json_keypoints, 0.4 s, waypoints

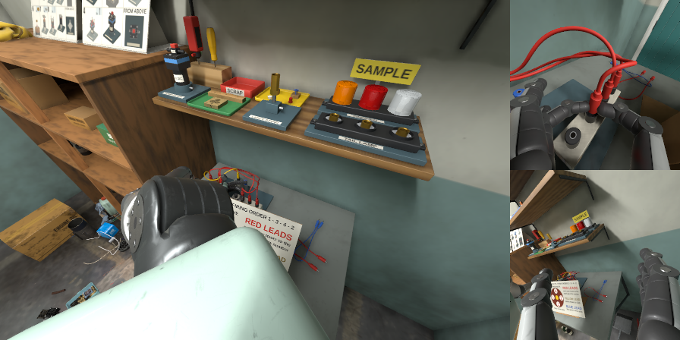R 407 -222 576, 51 86 -7, 80 -50 -34, 126, tips 0 -75 145, 23 74 147, 0 74 147, -23 74 147. L 314 593 112, 84 -43 -33, -42 -90 11, 8, tips 0 12 128, 23 -78 145, 0 -14 131, -23 -77 145. Base. Head 61 43. Camera 90 72 811, 35 64 -68, 88 -48 0
{"right": {"points": [345.8, -325.4, 584.1, 348.3, -185.9, 600.5, 464.8, -258.7, 550.8], "thumb": [0.0, -75.3, 145.1], "index": [23.0, 73.6, 146.7], "middle": [0.0, 73.6, 146.7], "ring": [-23.0, 73.6, 146.7]}, "left": {"points": [212.7, 644.1, 152.0, 307.6, 579.7, 113.9, 319.5, 605.3, 110.7], "thumb": [0.0, 11.8, 127.6], "index": [23.0, -77.6, 145.4], "middle": [0.0, -14.3, 130.8], "ring": [-23.0, -77.4, 145.4]}, "base": [0.0, 0.0, 0.000], "head": [1.067, 0.752]}

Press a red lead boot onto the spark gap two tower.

{"right": {"points": [345.6, -325.6, 584.2, 348.2, -186.1, 600.8, 464.7, -258.9, 551.0]}, "left": {"points": [212.3, 641.8, 139.6, 307.8, 581.8, 97.5, 316.1, 599.9, 95.3], "thumb": [0.0, -3.1, 117.6], "index": [23.0, -77.5, 145.5], "middle": [0.0, 11.6, 112.8], "ring": [-23.0, -77.3, 145.4]}, "head": [1.065, 0.751]}
